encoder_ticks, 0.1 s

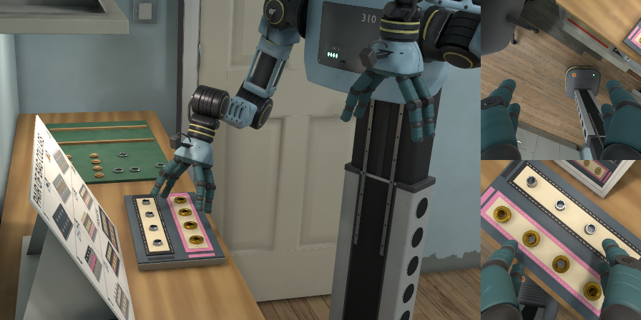R joints 0 18 -19 118 12 -87 107, 458 -174 926, 42 7 -90, 16 -99 -1, 109, tips 19 -63 132, 19 62 133, -19 62 133, -19 -61 133. L joints 126 65 -110 109 109 -98 133, 431 290 1209, 0 0 -100, 0 -100 0, 112, tips 19 66 131, 19 -66 131, -19 -66 131, -19 66 131. Torso joints 816. Base. Camera 1326 813 1494, -68 -65 -34, -70 71 5
2047,2257,1837,3394,2182,1063,3260,109,19,-63,132,19,62,133,-19,62,133,-19,-61,133,3485,2784,798,3284,3283,935,3557,112,19,66,131,19,-66,131,-19,-66,131,-19,66,131,816,0,0,2048

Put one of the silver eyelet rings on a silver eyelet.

2047,2257,1837,3394,2181,1063,3260,112,19,-66,131,19,66,132,-19,66,132,-19,-66,131,3485,2784,798,3284,3282,935,3557,112,19,66,131,19,-66,131,-19,-66,131,-19,66,131,816,0,0,2048
